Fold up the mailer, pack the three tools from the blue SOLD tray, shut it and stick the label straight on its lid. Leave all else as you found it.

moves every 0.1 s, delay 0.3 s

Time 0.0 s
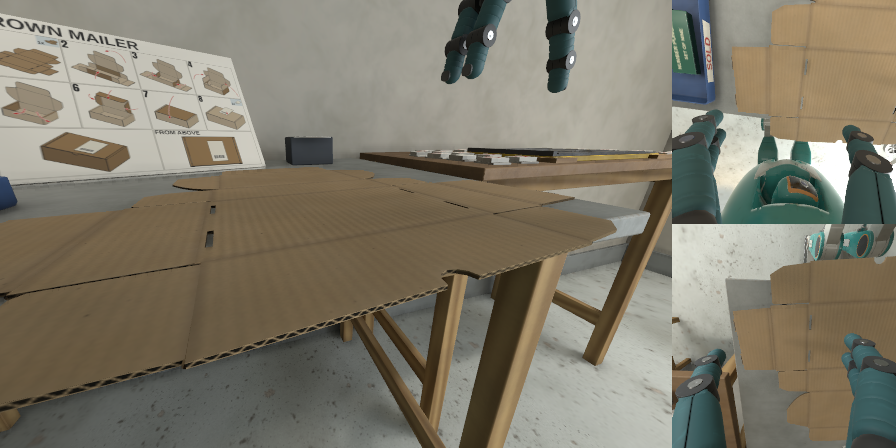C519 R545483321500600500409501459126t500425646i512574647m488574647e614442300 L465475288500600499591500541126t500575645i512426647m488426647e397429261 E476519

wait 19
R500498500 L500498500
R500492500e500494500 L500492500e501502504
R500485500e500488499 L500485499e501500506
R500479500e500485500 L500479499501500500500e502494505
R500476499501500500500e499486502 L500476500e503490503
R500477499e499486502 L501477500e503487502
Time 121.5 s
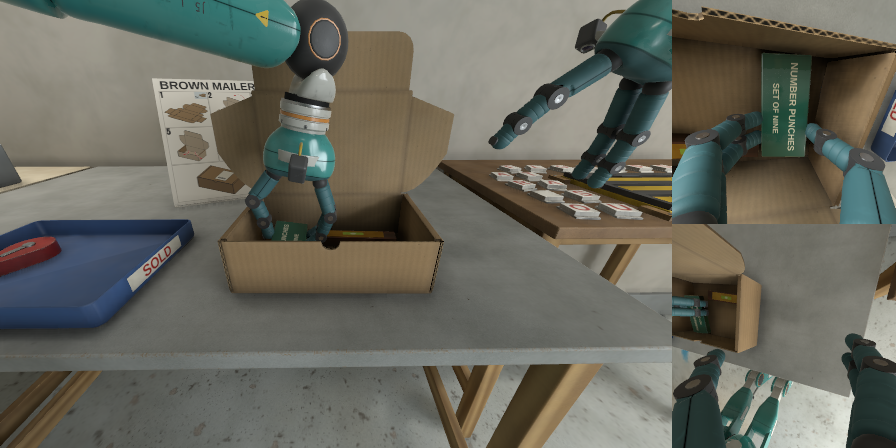C526 R562512324466592517593531518126t500425645i512575647m488574647e629462256 L481544330479598500402479496045t500532646i512470647m488470646e430471295 E500526

L500503505
L500503505
L500502504
hold
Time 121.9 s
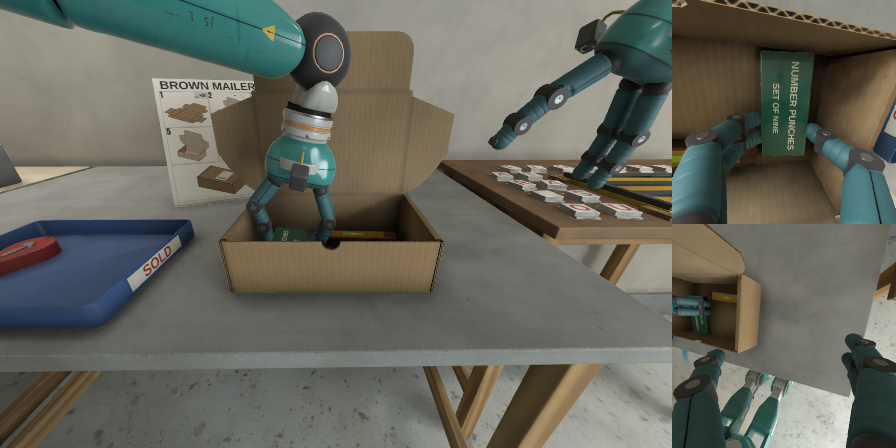C526 R562512324466592517593531518126t500425645i512575647m488574647e629462256 L481546331479598499402479496045t500532646i512470647m488470646e431472295 E500526

hold
L500500500
L500500500501500500500
L500500502
L500500504
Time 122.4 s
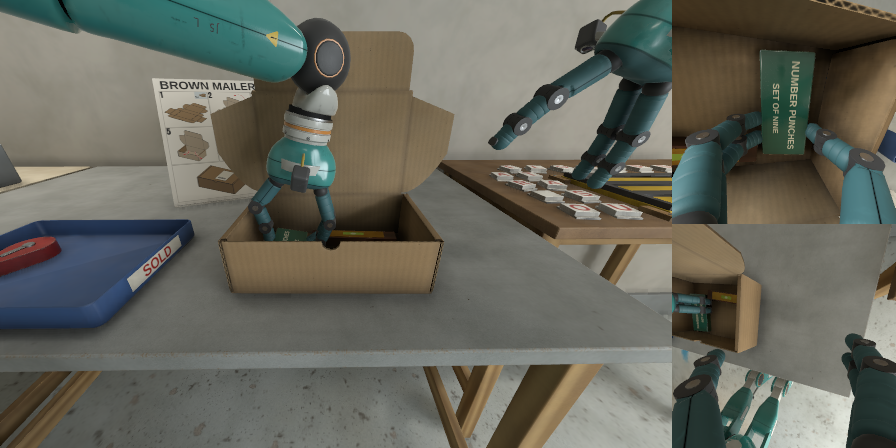C526 R562513324466592517593531518126t500425645i512575647m488574647e629462256 L481546332479598499402479496044t500532646i512470647m488470646e432472295 E500526

hold
hold
hold
L500501500500500500500t500492499i500507499m500507499
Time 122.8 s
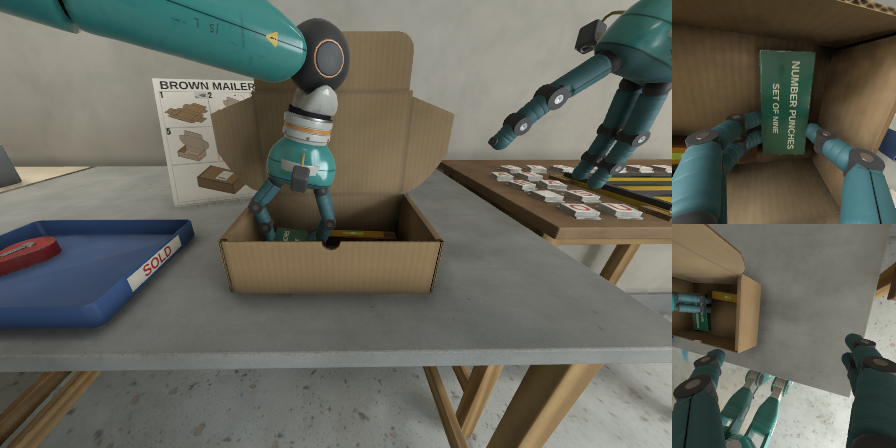C526 R562513324466592517593531518126t500425645i512575647m488574647e629462256 L481547333479598500402479496044t500532646i512470647m488470646e432472295 E500526

L500502500t500499500i500501500m500501500
Lt500501500i500498500m500498500
L501498500500500498500t500502500i500497500m500497500
L503486500500500490500t500503500i500496500m500496500
L504472500500500483500t500509500i500491500m500491500
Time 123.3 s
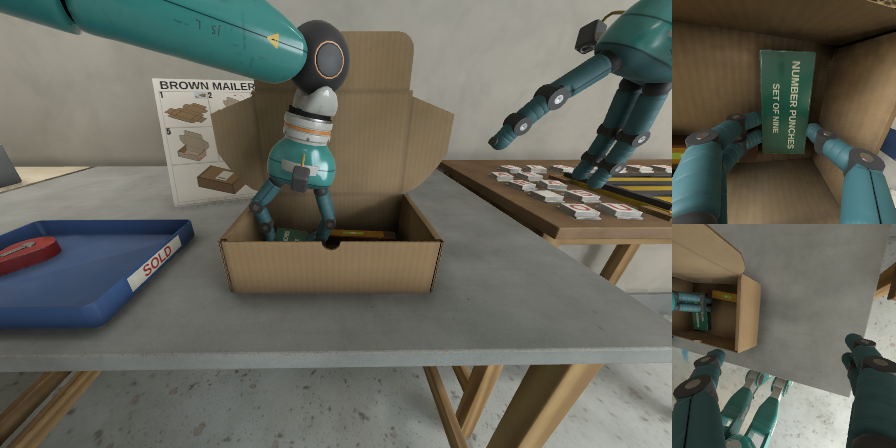C526 R562513324466592517593531518126t500425645i512575647m488574647e629462256 L481547333479598500402479496047t500533646i512469647m488469647e432473295 E500526

L500456497500500485500t500510500i500490500m500490500
L492449492500501492500
L469463485500502497500
L444485479500502499500m500498500
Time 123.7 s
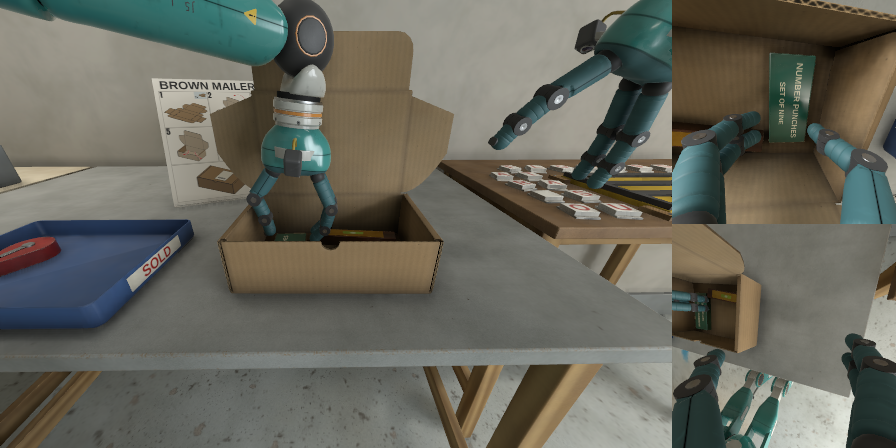C526 R562513324466592517593531518126t500425645i512575647m488574647e629462256 L483539333495600500400495496058t500539646i512463647m488463647e422468293 E500526

L430498478499502500500e437491470
L428500482499503500500e442490465
L428502490499504500500e450492464
L428505498499504500500
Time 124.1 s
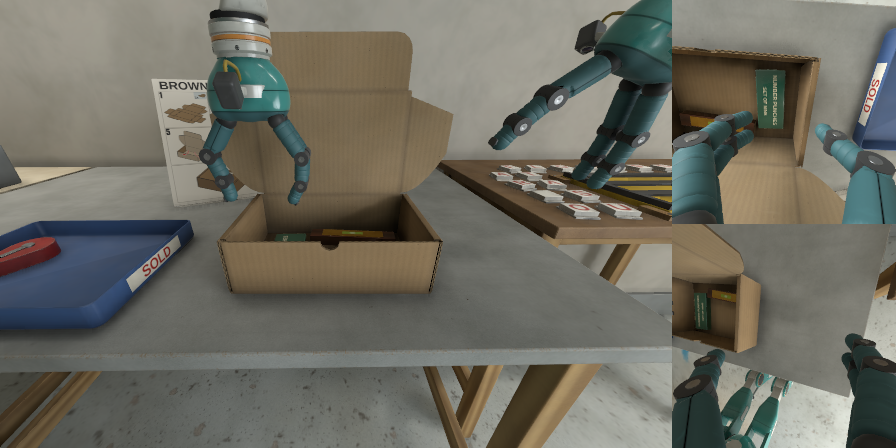C526 R563513324466592517593531518126t500425645i512575647m488574647e629462256 L467526326500600501400500499069t500544646i512458647m488458647e400462285 E500526

L427506502500504501500
L427506505500505501500
L427507505500505501500
L427507505500504500500
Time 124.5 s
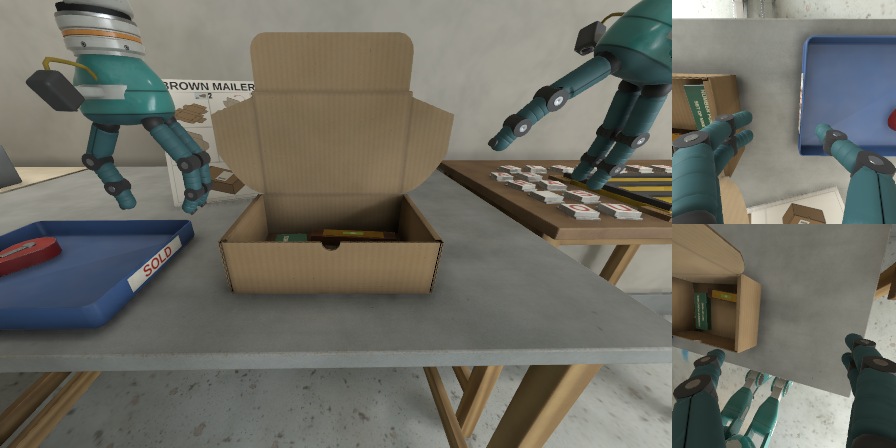C526 R563513324466592517593531518126t500425645i512575647m488574647e629462256 L436527322501600500400501504069t500544646i512458647m488457647e381459269 E500526

L428506505500504500500
L432505504500505501500
L446505503500504501500
L462504502
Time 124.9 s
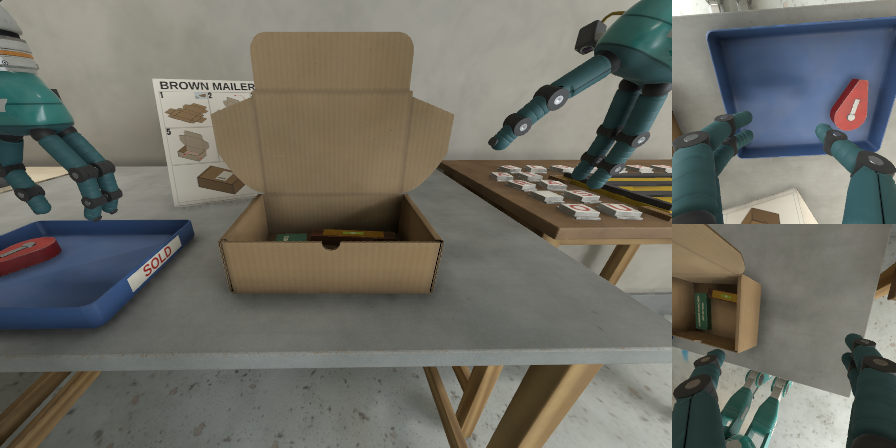C526 R562513324466592517593531518126t500425645i512575647m488574647e629462256 L405530324501600500401501510069t500544646i512457647m488457647e372459257 E500526

L481502502500501501500
L494500501
hold
hold
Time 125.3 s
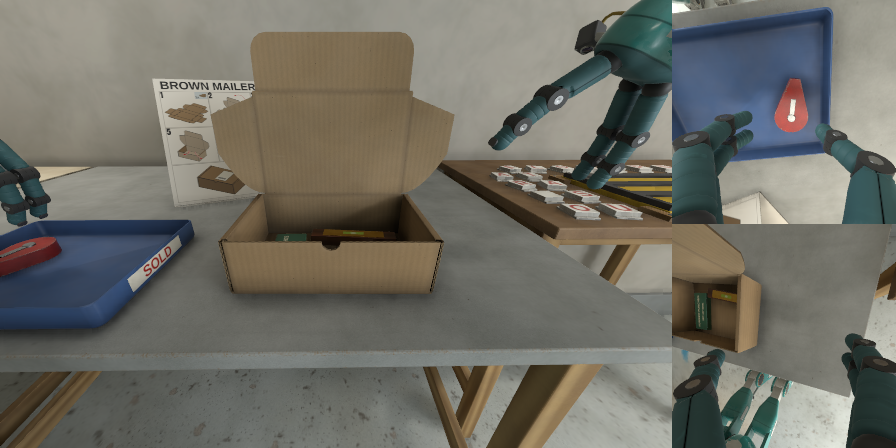C526 R563513324466592517593531518126t500425645i512575647m488574647e629462256 L384532325500600500401500515069t500544646i512458647m488457647e370459253 E500526

hold
hold
L504510508500501500500e505503509
L507520515
L506523514
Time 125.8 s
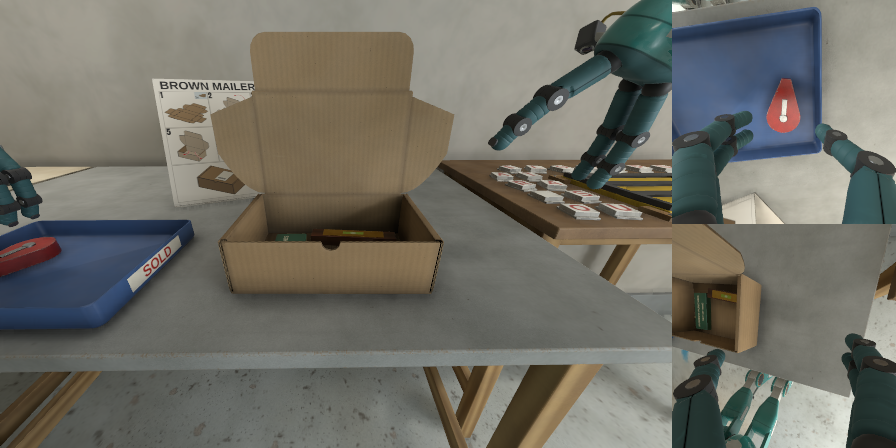C526 R562513324466592517593531518126t500425645i512575647m488574647e629462256 L383532325500600500401500515069t500544646i512457647m488457647e370459253 E500526

L503520508
L501518503
L500517500
L500516500
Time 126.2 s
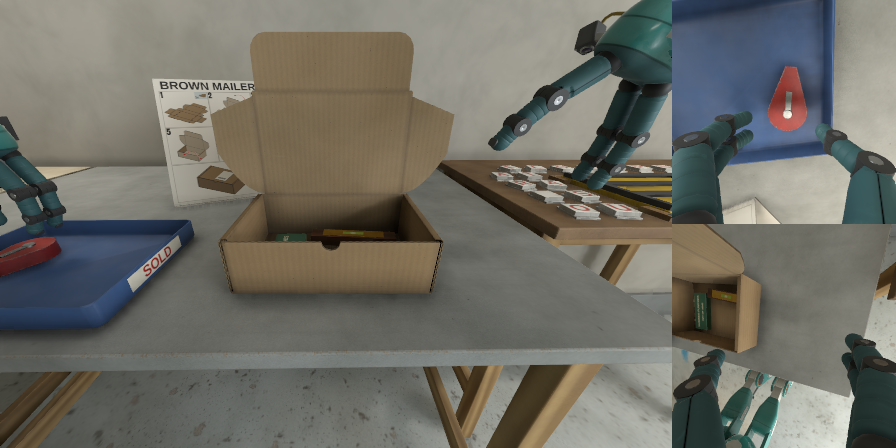C526 R562513324466592517593531518126t500425645i512575647m488574647e629462256 L385539330500600500401500516069t500544646i512457647m488457647e373463259 E500526

L500516500
L500510500
hold
hold
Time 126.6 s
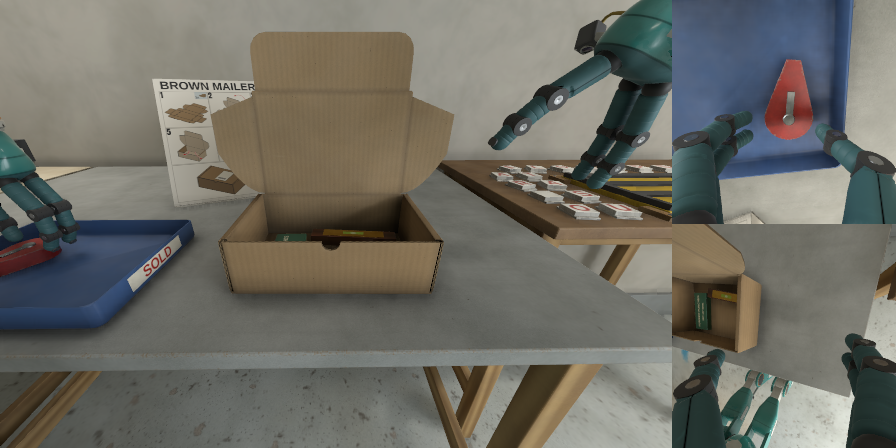C526 R562513324466592517593531518126t500425645i512575647m488574647e629462256 L386547330500600500401500516069t500544646i512457647m488457647e374467260 E500526

Lt500496500i500504500m500504500
Lt500495500i500505500m500505500
hold
Lt500495500i500505500m500505500
Lt500495500i500505500m500505500
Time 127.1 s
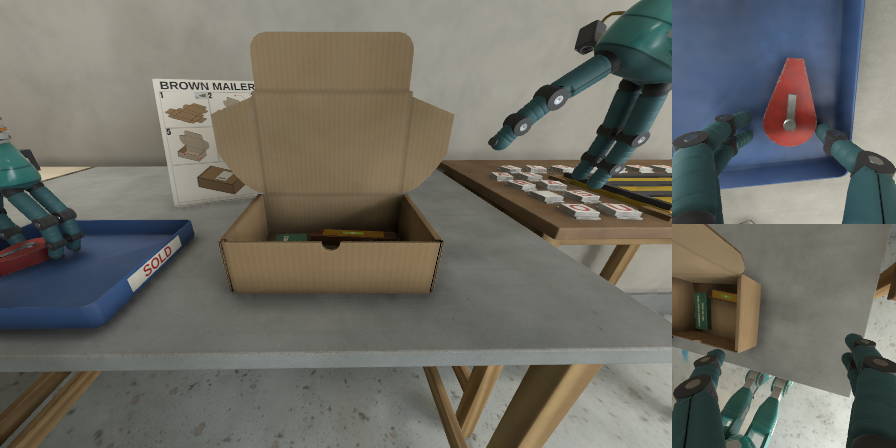C526 R562513324466592517593531518126t500425645i512575647m488574647e629462256 L386548330500600500401500516066t500543646i512459647m488459647e374467260 E500526

Lt500495500i500505500m500505500
Lt500495500i500505500m500505500
Lt500494500i500505500m500505500
Lt500500499i500501500m500505500
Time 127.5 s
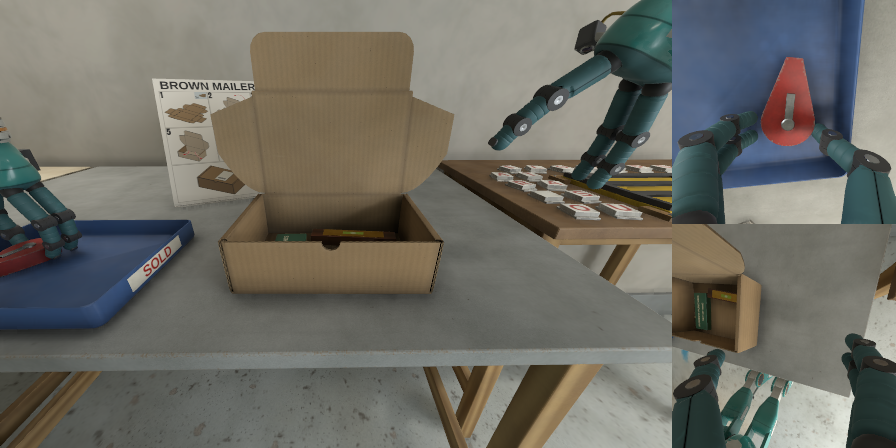C526 R563513324466592517593531518126t500425645i512575647m488574647e629462256 L386548330500600500401500516055t500537646i512465647m488465647e374467260 E500526

Lm500505500
Lm500505500
Lm500505500
Lm500506500
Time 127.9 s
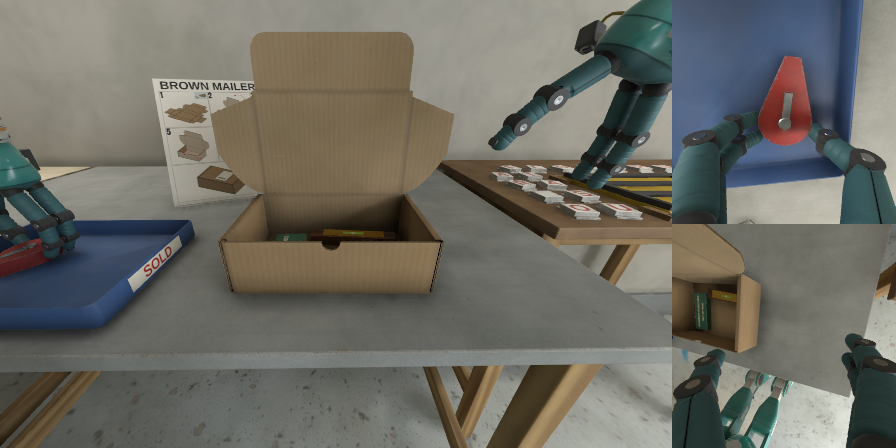C526 R562513324466592517593531518126t500425645i512575647m488574647e629462256 L386548330500600500401500516050t500535646i512466647m488470647e374467260 E500526

Lm500506500
Lm500501499
Lt500493500i500506499m500504499
Lt500487498i500510498m500508497
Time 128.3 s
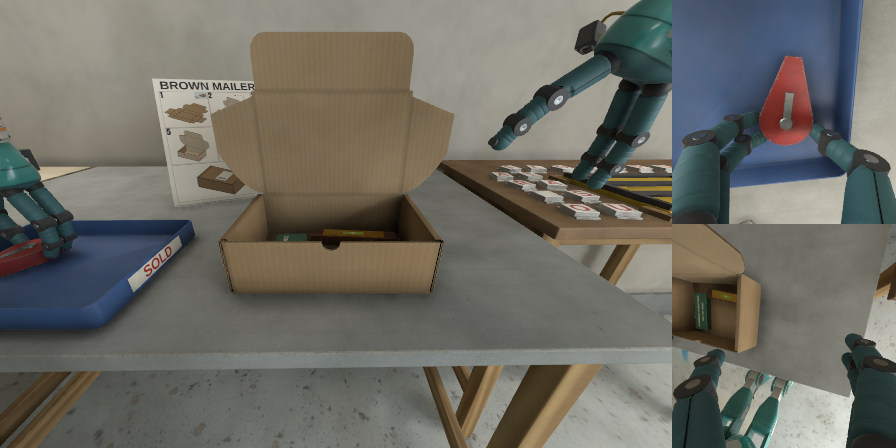C526 R562513324466592517593531518126t500425645i512575647m488574647e629462256 L386548330500600500401500516048t500536645i512466647m488475647e374467260 E500526

Lt500483496i500513497m500511496
hold
Lt500484496i500514497m500511497
L500500500
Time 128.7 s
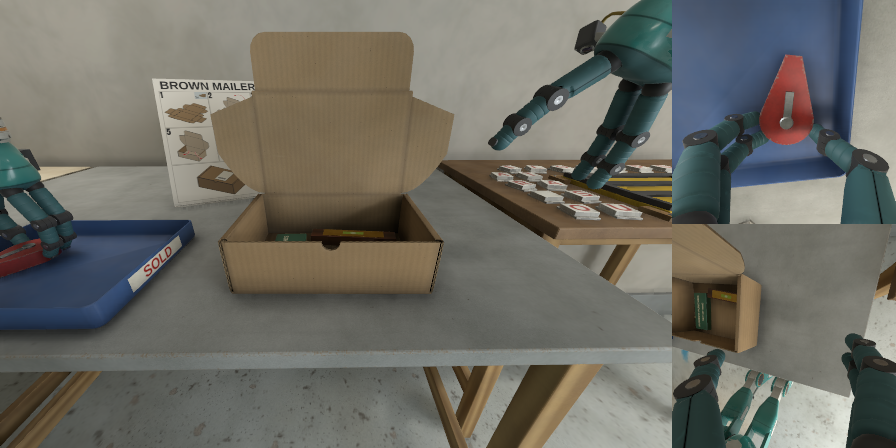C526 R562513324466592517593531518126t500425645i512575647m488574647e629462256 L386548330500600500401500516044t500534645i512468647m488477646e374467260 E500526

hold
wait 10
L503485499
L505470498
L506465498
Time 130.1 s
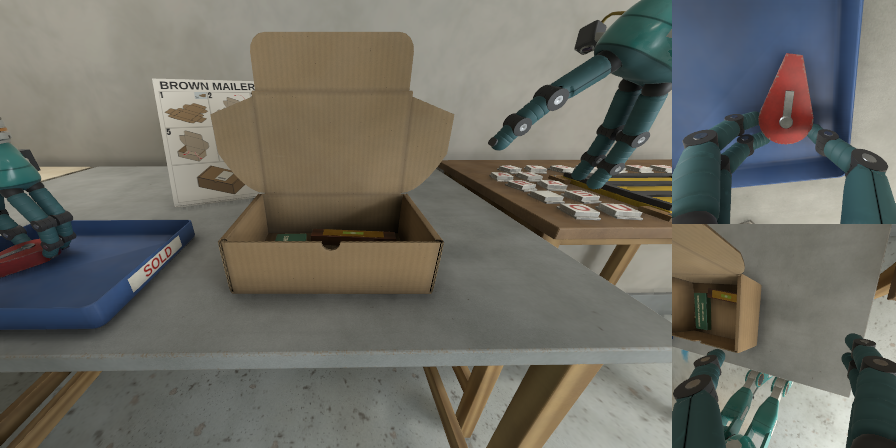C526 R562513324466592517593531518126t500425645i512575647m488574647e629462256 L386548330500600500401500516043t500533645i512468647m488478646e374467260 E500526

L505472498t500490498i500512498m500508499
L503484499t500493499i500508499m500507499
L501495500t500505504i500498503m500496503
Lt500503504i500499503m500498503
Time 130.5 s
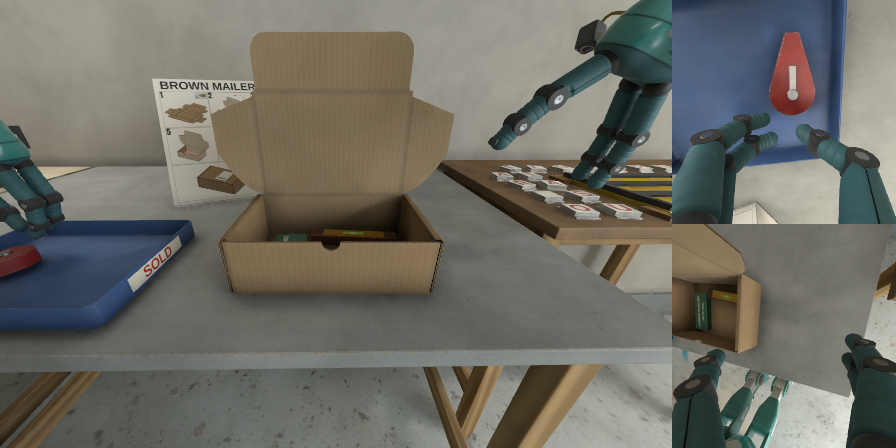C526 R562513324466592517593531518126t500425645i512575647m488574647e629462256 L387537330500600500401500516018t500519642i512480644m488487643e372462258 E500526

Li500500502m500498503
Lt500498501i500504500m500502501
Lt500496500i500505500m500504500
Lt500496500i500504500m500504500
